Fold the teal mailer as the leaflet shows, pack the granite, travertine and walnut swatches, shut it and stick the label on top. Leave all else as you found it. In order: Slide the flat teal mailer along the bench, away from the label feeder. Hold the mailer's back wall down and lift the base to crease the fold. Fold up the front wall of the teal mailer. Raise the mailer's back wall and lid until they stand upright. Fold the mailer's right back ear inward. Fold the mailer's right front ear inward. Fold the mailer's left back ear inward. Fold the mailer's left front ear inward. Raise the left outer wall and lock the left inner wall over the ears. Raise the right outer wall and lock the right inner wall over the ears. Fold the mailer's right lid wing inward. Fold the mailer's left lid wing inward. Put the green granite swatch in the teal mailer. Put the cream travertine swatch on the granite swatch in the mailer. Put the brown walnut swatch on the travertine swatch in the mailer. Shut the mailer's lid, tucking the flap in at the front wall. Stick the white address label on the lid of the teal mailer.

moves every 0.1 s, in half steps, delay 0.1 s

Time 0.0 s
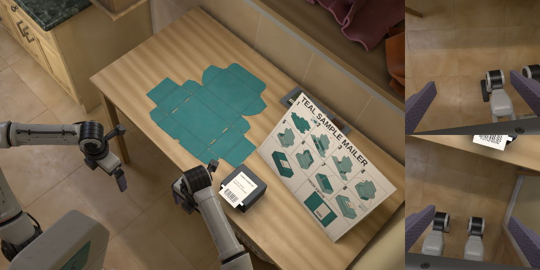C561 R507810355500600500576500435128e534756287 L436819391500600500576500435128e361746382

hold
R500496500 L500496500
R500488500e500488500 L500488500e500488500
R500476500e500474500 L500476500e500474500
R500466500e500464500 L500466500e500462500
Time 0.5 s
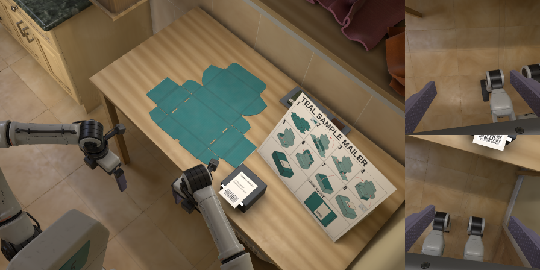C561 R507807355500600500576500435128e534753287 L436816391500600500576500435128e361743382

R500456500e500460500 L500456500e500458500
R500448500e498454501 L500446500e499456498
R500450500e498454501 L500448500e499456498
R500456500e500456500 L500456500e500456500
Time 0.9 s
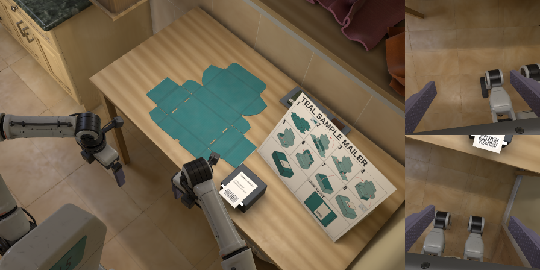C561 R507796355500600500576500435128e534743287 L436805391500600500576500435128e361734381

R500456500e500456500 L500458500e502456499
R500456500e500458500 L500458500e500458500
R500460500e500460500 L500460500e500460500
R500462500e500460500 L500460500e500460500
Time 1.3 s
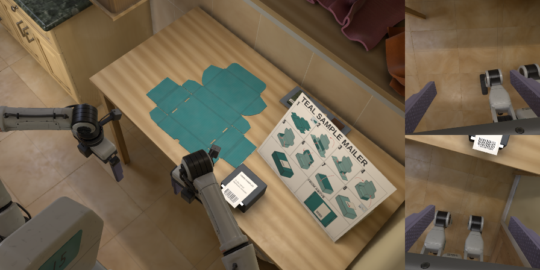C561 R507788355500600500576500435128e534736287 L436797391500600500576500435128e361727381

R500460500e500460500 L500460500e500460500
R500462500e500460500 L500462500e500460500
R500462500e500460500 L500464500e500460500
R500460500e500460500 L500460500e500460500
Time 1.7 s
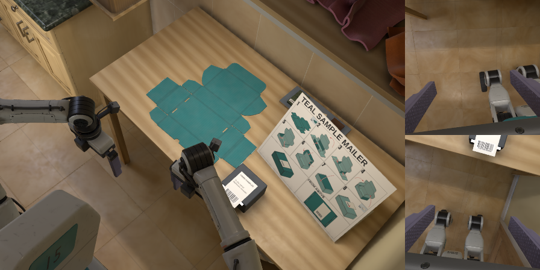C561 R507780355500600500576500435128e534728287 L436789391500600500576500435128e361718381

R500460500e500460500 L500460500e500460500
R500460500e500460500 L500460500e500460500
R500460500e500460500 L500460500e500460500
R500462500e500460500 L500462500e500460500
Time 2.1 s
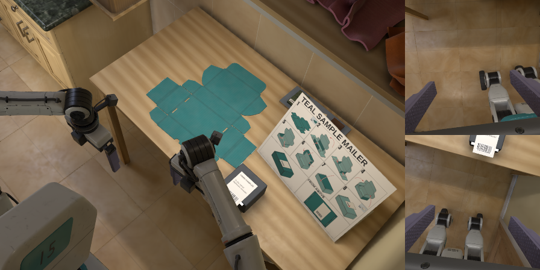C561 R507770355500600500576500435128e534717287 L436779391500600500576500435128e361707381

R500470500e503464501 L500468500e499462503
R500480500e504472500 L500480500e500470504
hold
hold
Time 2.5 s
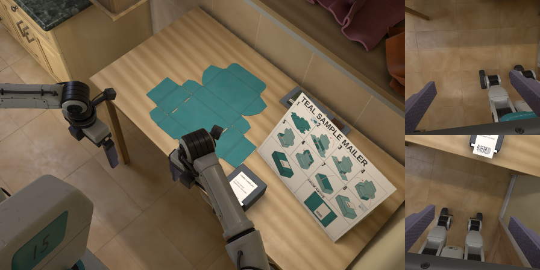C561 R507765355500600500576500435128e534711287 L436774391500600500576500435128e361701382

hold
hold
hold
L500498500
B504500507
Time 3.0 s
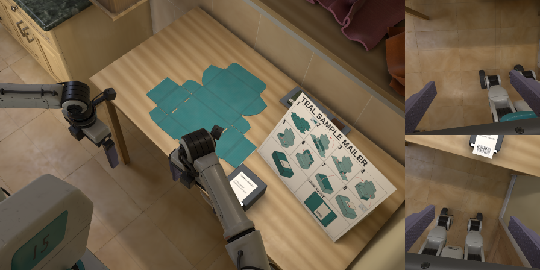C561 R507765355500600500576500435128e535711287 L436774391500600500576500435128e361701382

B510500518
B518500532
R500500504 B525501544
L499500503 B531502554
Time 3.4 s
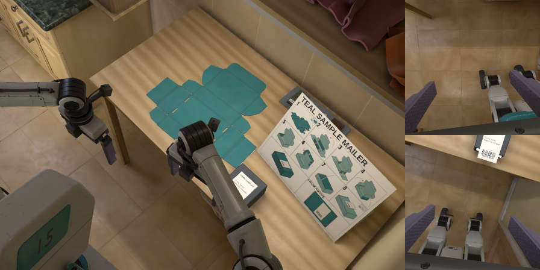C561 R505765362500600500580500439128e537711295 L432774394500600500580500439128e359701382

B536502562
B540502569
R499502502 L498502501 B542503574
B542503576
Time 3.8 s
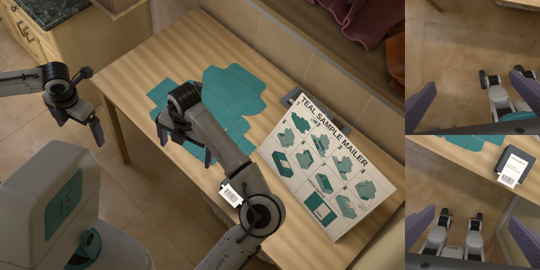C561 R498765388500600500589500455128e541711328 L420774406500600500589500455128e350701380

L498500500 B542503575
B541503572
B538503567
B534502560
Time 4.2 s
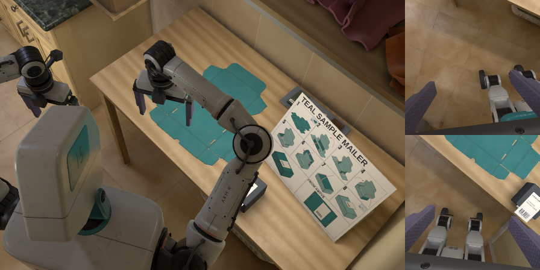C561 R479765420500600500598500479128e535711377 L400774418500600500598500479128e337701375

R500498498 B528501550
B522501539
R502498496 L502498498 B515501528
B508500515
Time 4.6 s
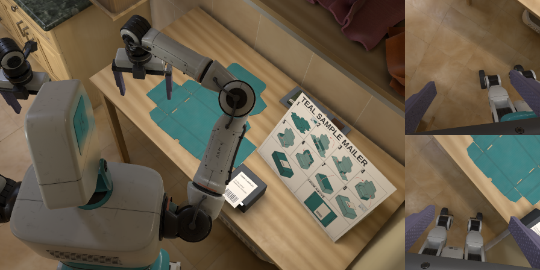C561 R467765435500600500600500492128e529711396 L389774423500600500600500492128e333701372

R502498498 L502500500 B507500504
B516500500
L502500502 B531500500
B545500500
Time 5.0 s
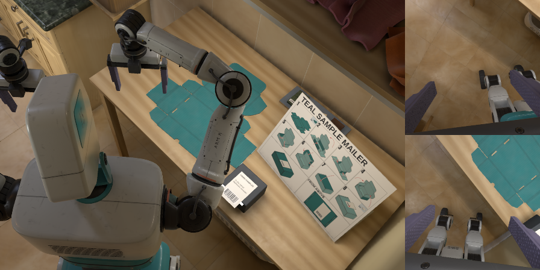C561 R465764439500600500600500495128e528711402 L387774425500600501600500495128e333701374

B551500500
B548500501
B538500501
R499498494 B522500500
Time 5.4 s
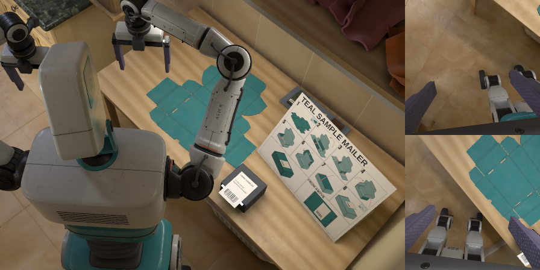C561 R466765463500600500600500495128e529711427 L388774449500600500600500495128e334701398

hold
hold
hold
hold
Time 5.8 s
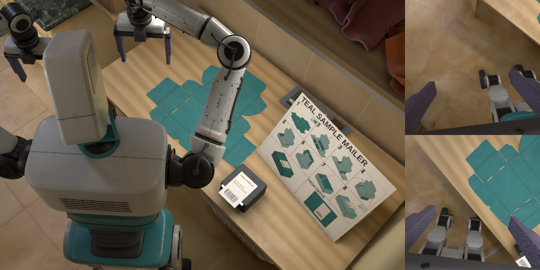C561 R466765466500600500600500495128e530711428 L388774452500600500600500495128e334701400

hold
hold
hold
hold
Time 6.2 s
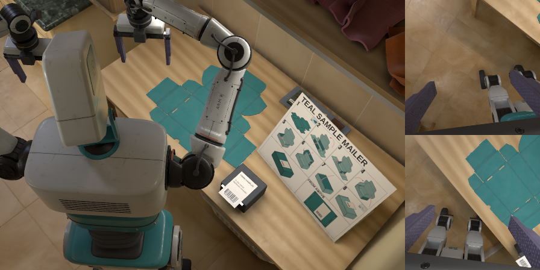C561 R466765466500600500600500495128e530711428 L388774451500600500600500495128e334701399

hold
E493505
E470520
E439540
E413558
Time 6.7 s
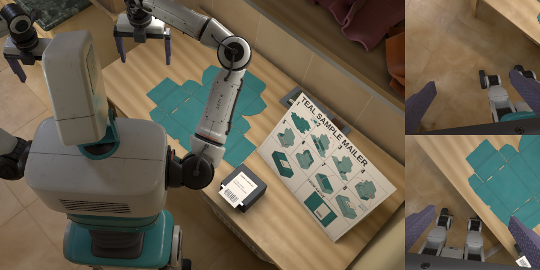C561 R466765466500600500600500495128e530711428 L388774451500600500600500495128e334701399

E406563
E421553
E451533
hold
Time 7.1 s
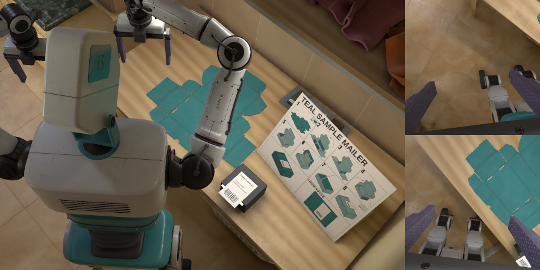C561 R466765466500600500600500495128e530711428 L388774452500600500600500495128e334701399

hold
hold
hold
hold
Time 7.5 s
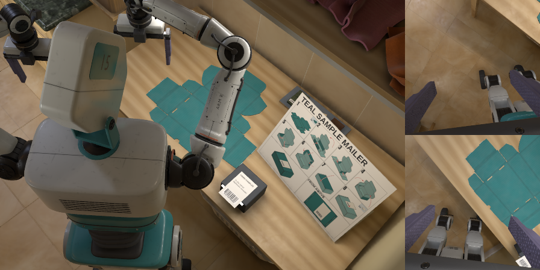C561 R466765466500600500600500495128e530711428 L388774451500600500600500495128e334701399

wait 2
R495502497499500503500
R487504493496502508500
R476508491494504514500
R464510484490508522500
R453510477486510530500
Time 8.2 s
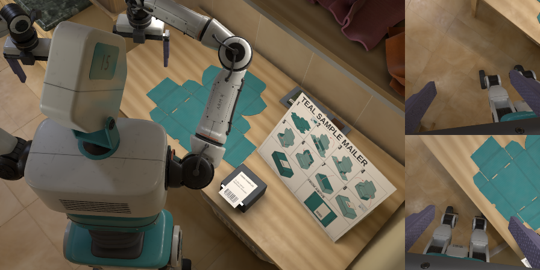C561 R463766465494600498600505493128e531712429 L388774451500600500600500495128e334701399

R443506472482512537500e526526504
R436498470478518543500e530530503
R428486466473522546500e535538504
R426472465468526550500e537544503
